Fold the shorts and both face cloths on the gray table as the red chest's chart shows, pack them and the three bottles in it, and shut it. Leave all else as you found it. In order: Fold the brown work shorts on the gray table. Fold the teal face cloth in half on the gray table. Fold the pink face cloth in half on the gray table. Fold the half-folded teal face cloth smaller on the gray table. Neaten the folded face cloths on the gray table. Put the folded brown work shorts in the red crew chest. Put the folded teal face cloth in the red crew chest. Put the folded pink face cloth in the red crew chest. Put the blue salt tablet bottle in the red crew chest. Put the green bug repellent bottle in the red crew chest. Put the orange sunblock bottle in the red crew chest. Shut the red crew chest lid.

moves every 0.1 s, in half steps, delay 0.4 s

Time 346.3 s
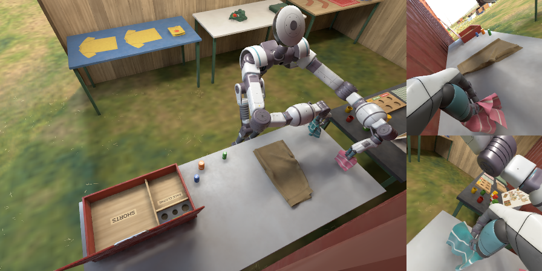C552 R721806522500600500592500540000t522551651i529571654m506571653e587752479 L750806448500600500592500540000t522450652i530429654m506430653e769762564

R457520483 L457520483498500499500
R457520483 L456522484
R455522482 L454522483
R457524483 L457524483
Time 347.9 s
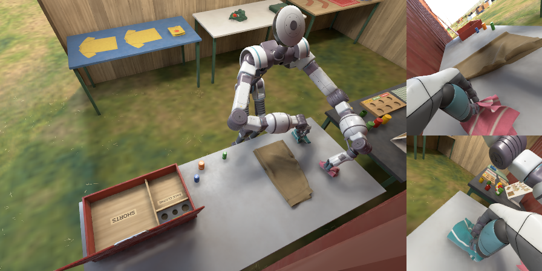C552 R689825509500600500592500540000t522551651i529571654m506571653e553758485 L718826435500600500592500540000t522450652i530429654m506430653e752771552

R492524498 L490522497
R497514498
L498506499
hold
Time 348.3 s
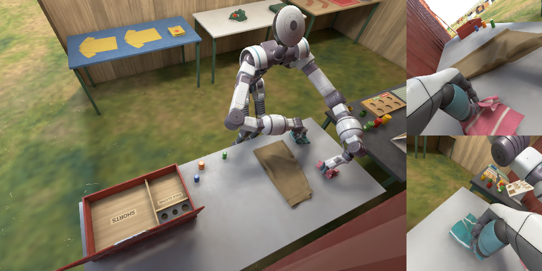C552 R685831507500600500592500540000t522551651i529571654m506571653e550760487 L714832434500600500592500540000t522450652i530429654m506430653e748773551

hold
hold
R498500499
Rt501510496
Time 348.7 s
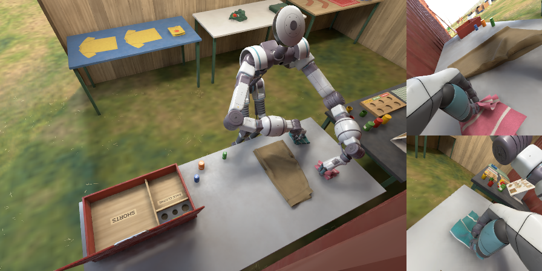C552 R684834507500600500592500540000t522551651i529571654m506571653e550761487 L713834433500600500592500540000t522450652i530429654m506430653e747774551

Rt500503499i500498499m500502500 Lt501496498i500503498m500498500
Rt500488501i501509501m500511501 Lt500512501i500491500m500488501
Rt499477502i501518501m500517501 Lt499523502i500482501m500483501
Rt499476502i500518501m500516501 Lt499525502i500481501m500483501
Lt499516501
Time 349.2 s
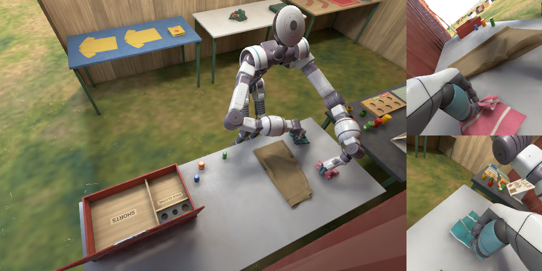C552 R684834507500600500592500540001t522550651i529571653m506572653e550761487 L713834433500600500592500540000t522450652i530429654m506429653e747774551

Rt500493500
hold
hold
hold
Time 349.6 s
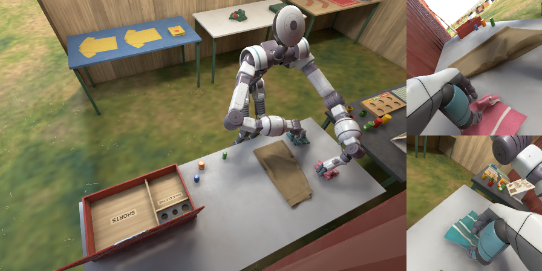C552 R684834507500600500592500540041t521528653i530589654m506590654e550761487 L713834433500600500592500540042t521473653i530410654m506411654e747774551

R500498500 L500498500
R500488500 L500488500
R498474499e498480495 L500474500
R497458498 L502460501
R492450498 L503452502
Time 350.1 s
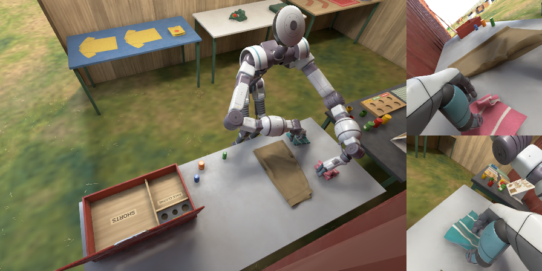C552 R684834507500600500592500540045t521525653i529590654m506590654e550761487 L713834433500600500592500540046t521475653i530409654m506410654e747774551

R486448497 L503450502
R483448493 L504448500
R482450492 L506450501e516474500
R480452491 L508450502
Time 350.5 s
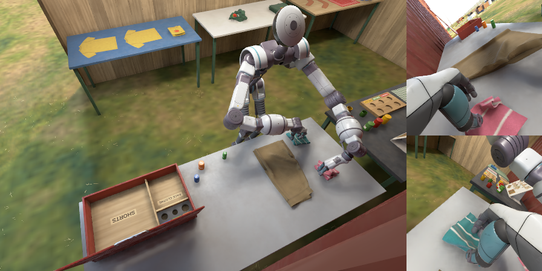C552 R683826507500600500592500540045t521525653i529590654m506591654e548757487 L714827433500600500592500540046t521475653i530409654m506410654e750772551

R482458492 L508456502
R485466494 L505464503
R490480497 L502478501
R495492497
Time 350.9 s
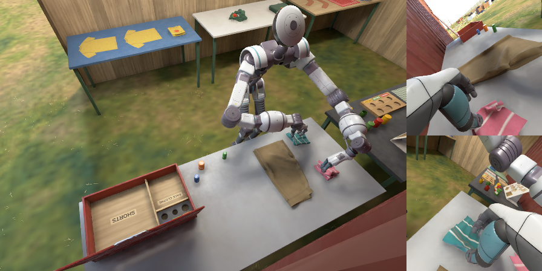C552 R679816505500600500592500539045t521525653i529590654m506591654e544752487 L715816434500600500592500540046t521475653i530409654m506410654e753767551

hold
hold
R508498502500508500500e504492497
R514496503500520500500
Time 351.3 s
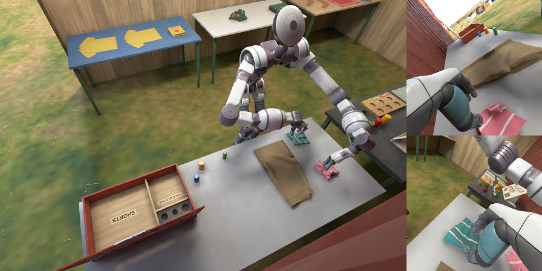C552 R677811504500600500592500540045t521525653i529590654m506591654e541750487 L715811434500600500592500540046t521475653i530409654m506410654e754765551

R518496505500526500500
R518500505500528500500i500501500
R520498505498530499500 L500500500
R522498506498532499500
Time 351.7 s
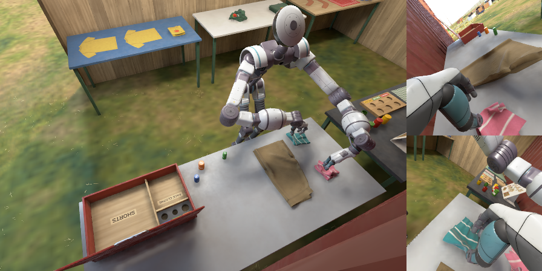C552 R678811504500600500594500534045t521525653i529590654m506591654e542749487 L715811434500600500592500540046t521475653i530409654m506410654e754765551

R524500507498532499500
R526502508500532500500e522510494
R527502509500534500500
R529502509500534500500m500501500
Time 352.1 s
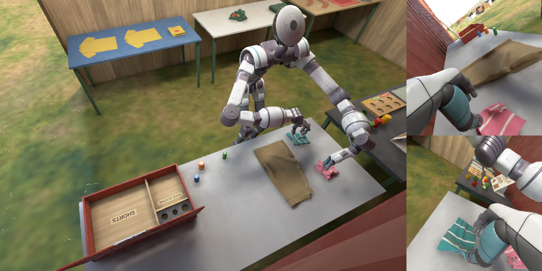C552 R682810505500600500599500513046t521525653i529591654m506591654e544750486 L715811434500600500592500540046t521475653i530409654m506410654e754765551

R530504508498536499500
R529506509498536499500
R529508509498536499500
R529508509498538499500e548530497
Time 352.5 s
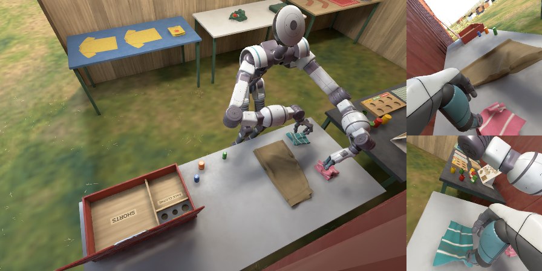C552 R688811507499600501599501490046t521525653i529591654m506591654e549753485 L715811434500600500592500540046t521475653i530409654m506410654e754765551

R529512509497538501500e553530495
R529514509497538501500t500499500e557532497
R529518509500538500500
R527518509500538500500
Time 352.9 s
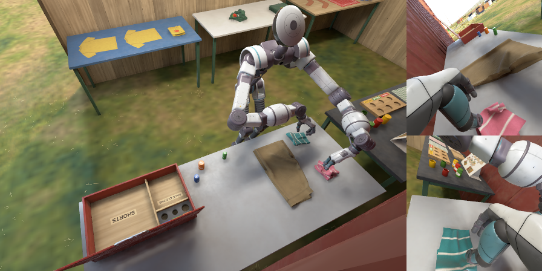C552 R694812509500600501593500464046t521525653i529591654m506591654e557760485 L715811434500600500592500540046t521475653i530409654m506410654e754765551

R526522508499536502500
R523526508497536501500
R521526507497536501500e554534510
R517528507497536501500i500501500m500501500e553534512
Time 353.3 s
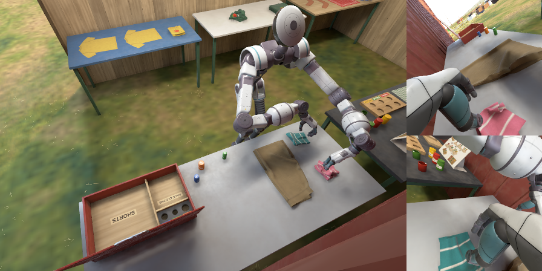C552 R699815511500600501580500440047t521524653i529591654m506591654e568767485 L715811434500600500592500540046t521475653i530409654m506410654e754765551

R515528506499536502500e550532512
R512532507500534500500e546538517
R511528504500532500500e543534517
R510530503499532502500e540534518
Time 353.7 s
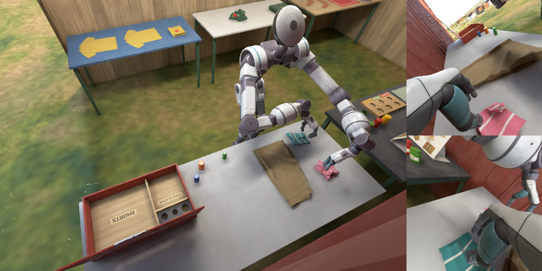C552 R704820512500600500562500422047t521524653i529591654m506592654e580774487 L715811434500600500592500540046t521475653i530409654m506410654e754765551

R508528502499530502500e540532518
R506526501497530501500e536530518
R503526502497528501500e530528519
R503524502500526500500e527524517
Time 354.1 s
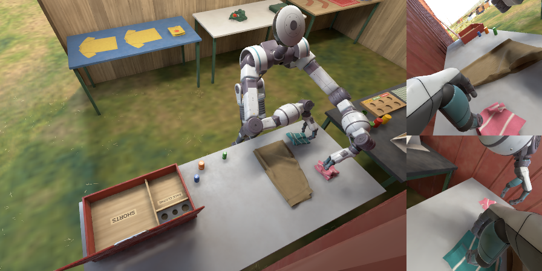C552 R706826513500600501545501411048t521524653i529592654m506592654e586780490 L715811434500600500592500540046t521475653i530409654m506410654e754765551

R502522501500518500500e517520514
R502522501499510502500
R502518501
R502516501500502500500
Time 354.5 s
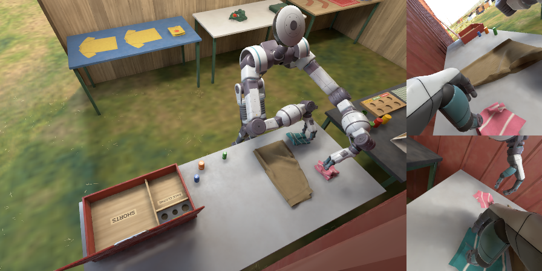C552 R707832513500600500523500403048t521524653i529592654m506592654e594787494 L715811434500600500592500540046t521475653i530409654m506410654e754765551

R500510500
hold
hold
hold
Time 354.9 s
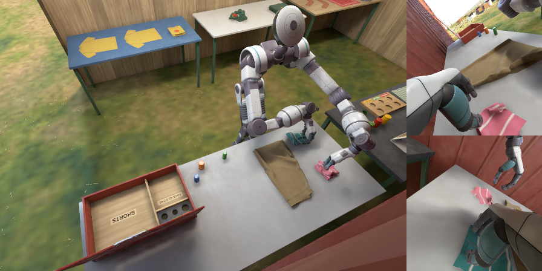C552 R707836513500600500518500402048t521524653i529592654m506592654e596790496 L715811434500600500592500540046t521475653i530409654m506410654e754765551

R500502500
R500504500
R500506500
R500506500t500502500i500499500m500498500
R500506500t501504500i500498500m500499500
Rt501510498i500494499m500497499
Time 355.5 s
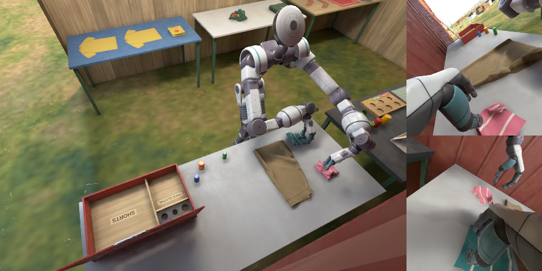C552 R707836513500600500518500402048t521524653i529592654m506592654e595791496 L715811434500600500592500540046t521475653i530409654m506410654e754765551

Rt501516497i500490498m500495499
Rt501517497i500489498m500494499
Rt501516496i500489498m500494499
Rt501510498m500495499
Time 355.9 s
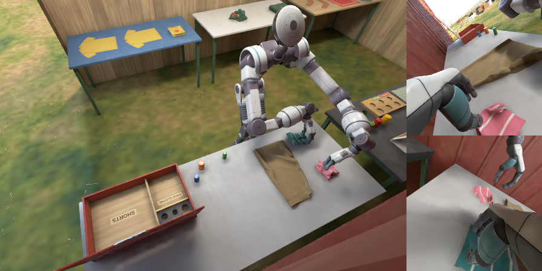C552 R707837513500600500518500402045t521526653i529591654m506591654e595791496 L715811434500600500592500540046t521475653i530409654m506410654e754765551

R499504502t500501500i500498500m500497500
Rt499495502i500502501m500498501
R500504500t499493503i500503502
Rt499493503i500503502
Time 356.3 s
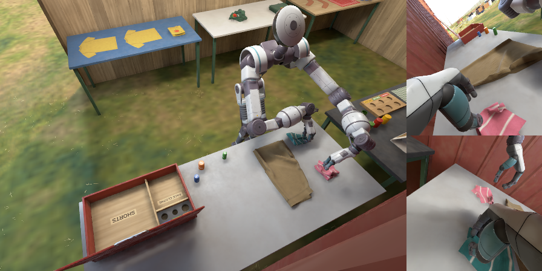C552 R708837513500600500518500402014t523546649i529577652m506584652e595791497 L715811434500600500592500540046t521475653i530409654m506410654e754765551

Ri500503501m500500501
hold
Rt500495501i500503501m500501501
Rt500492501i500504501m500502501
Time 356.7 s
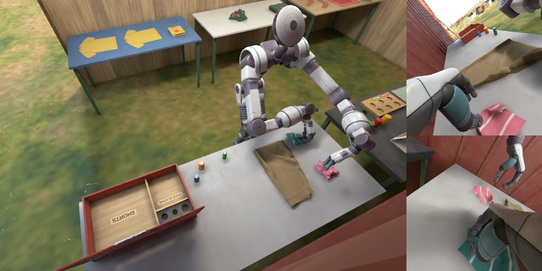C552 R707837513500600500518500402017t522542651i529578653m506582653e595791497 L715811434500600500592500540046t521475653i530409654m506410654e754765551

R497504501t500490502i500505501m500503501
Ri500506501m500504501
R500506500t500492501
R500506500t500497501i500500501m500499501
R500506500t500500501i501500500m500501500
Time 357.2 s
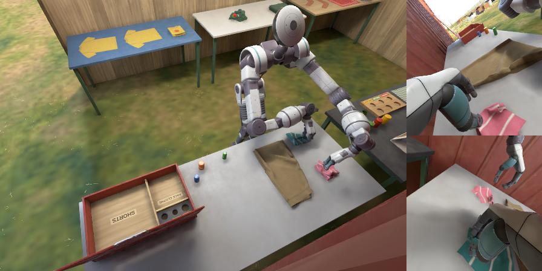C552 R708837513500600500518500402023t521538652i529580654m506582654e595791497 L715811434500600500592500540046t521475653i530409654m506410654e754765551

Rt500506500i500497500m500499500
R500506500t501510498i500495498m500498499
Rt501512497i500493498m500496499
R501504498t502515496i500491498m500494499
Rt501514496i500491498m500495499
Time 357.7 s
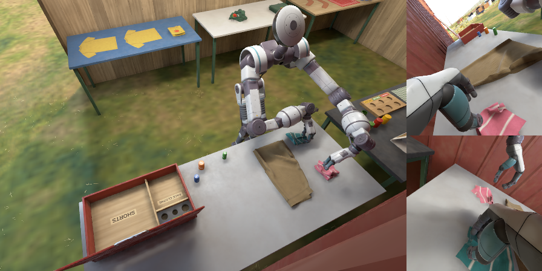C552 R707837513500600500518500402031t521533653i530584655m506584654e595791497 L715811434500600500592500540046t521475653i530409654m506410654e754765551

R500502500t502520493i500487496m500492498
R499504502t501514495
Rt501509497i500493498
R500504500t500505499i499494499m500498500
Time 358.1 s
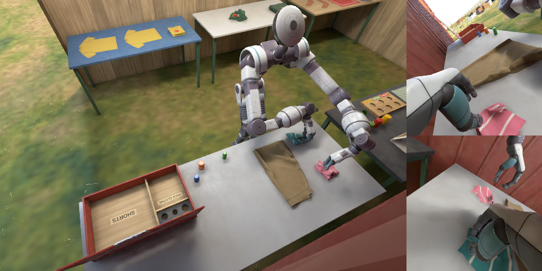C552 R707837513500600500518500402010t523547650i530575653m506579653e595791497 L715811434500600500592500540046t521475653i530409654m506410654e754765551

Rt500501500i499496500m500500501
Rt500498501i500498500
Rt500497501i500499500m500501501
Rt500497502i500500501
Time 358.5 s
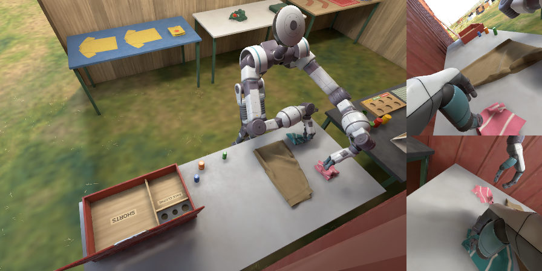C552 R707837513500600500518500402001t523552649i530573653m506574652e595791497 L715811434500600500592500540046t521475653i530409654m506410654e754765551

hold
R500506500t500499501
Rm500500501
Rt500498501
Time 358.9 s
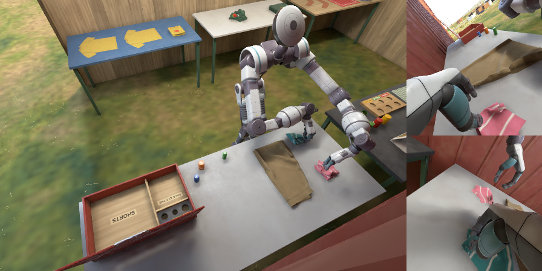C552 R707837513500600500518500402004t522549651i530572653m506574653e595791497 L715811434500600500592500540046t521475653i530409654m506410654e754765551

Rt500497501i500501500
Ri500502500
Ri500501501
Rt500502500i500498500m500499500
R500506500t500506499i500495499m500498500
Rt500507498i500495498m500497499
hold
Rt501506498i500495498
R498504499
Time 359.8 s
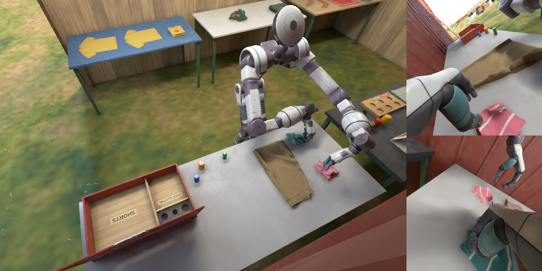C552 R708837513500600500518500402004t522549652i529572654m506574654e595791497 L715811434500600500592500540046t521475653i530409654m506410654e754765551

Rm500498500
hold
Rt500506498
R497498501500498500500
R496492500500496500500
R494484499500494500500
R494478499500494500500
R489476499500494500500
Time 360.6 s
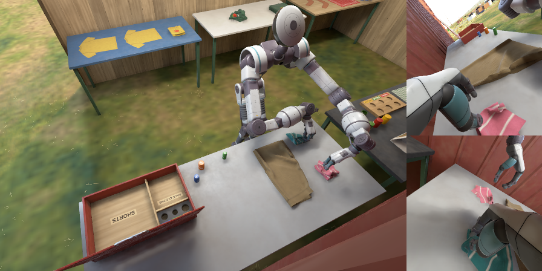C552 R707837513500600500518500402001t522550651i530572654m506572654e595791497 L715811434500600500592500540046t521475653i530409654m506410654e754765551

R487476499500492500500
R483478497500492500500
R480478495500494500500e477480487
R477480496500494500500
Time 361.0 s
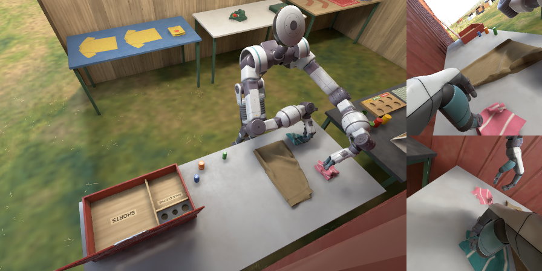C552 R706834513500600500522500402001t522550651i530572654m506571654e593789495 L715811434500600500592500540046t521475653i530409654m506410654e754765551

R474480497502492501500
R471486498502492501500
R472486496500494500500
R471492495500494500500
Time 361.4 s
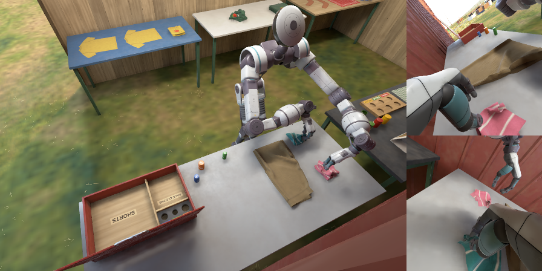C552 R703830512500600500526500403001t522550651i530572654m506571654e589787494 L715811434500600500592500540046t521475653i530409654m506410654e754765551

R472494496500494500500
R475498495
R479502497500496500500e475490495
R481506496e477492496
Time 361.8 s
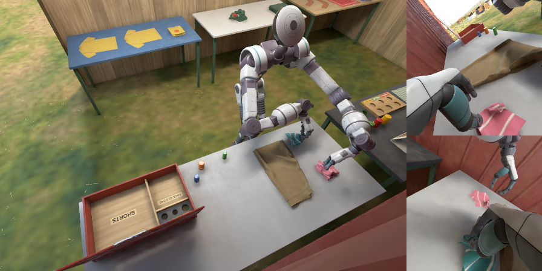C552 R697826512500600500531500405001t522550651i530572654m506571654e583784492 L715811434500600500592500540046t521475653i530409654m506410654e754765551

R483508497e482496499
Re490500501
hold
hold
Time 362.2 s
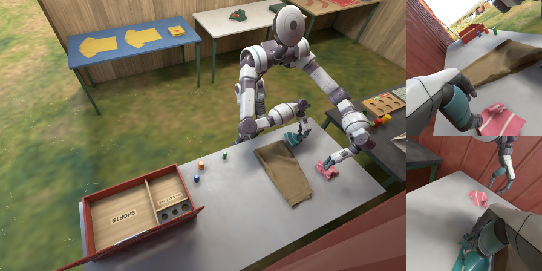C552 R692825511500600500534500406001t522550651i530572654m506571654e576782491 L715811434500600500592500540046t521475653i530409654m506410654e754765551

hold
hold
R500506500
R501512503
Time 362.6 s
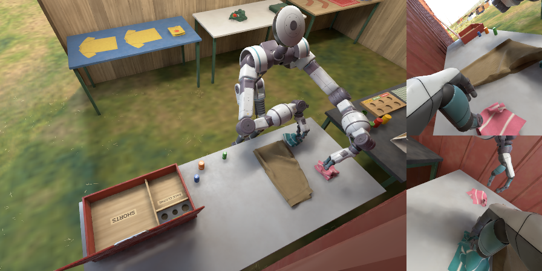C552 R690826511500600500535500406001t522550651i530572654m506571654e574782491 L715811434500600500592500540046t521475653i530409654m506410654e754765551

R503516504
R503518504
R503520504500498500500
R502520505
R503520504
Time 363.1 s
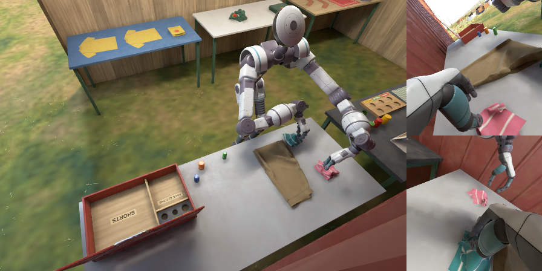C552 R690828511500600500535500406001t522550651i530572654m506571654e574782491 L715811434500600500592500540046t521475653i530409654m506410654e754765551

R503518504
R503516504
R503514504
R501510503
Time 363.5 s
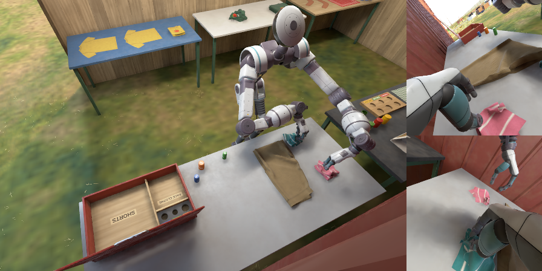C552 R691832512500600500536500407001t522550651i530572654m506571654e574785493 L715811434500600500592500540046t521475653i530409654m506410654e754765551

hold
hold
hold
Rt501509497i500492498m500498499
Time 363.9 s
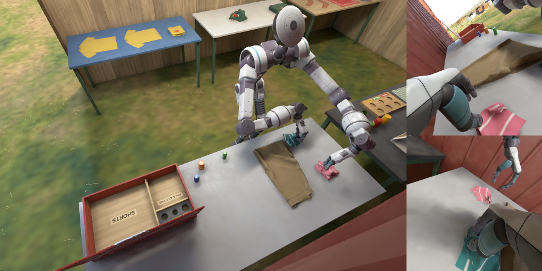C552 R691835512500600500536500407001t522550651i530572654m506571654e574787494 L715811434500600500592500540046t521475653i530409654m506410654e754765551

R500502500t502519492i500486495m500494497
Rt503526488i499481492m501492496
R500504500t503527488i499481492
Rt503526488
R500502500t502518493i501486495m500497499
R500500500t500502499i501496499m500502501
Rt499491502i500503501m499506502
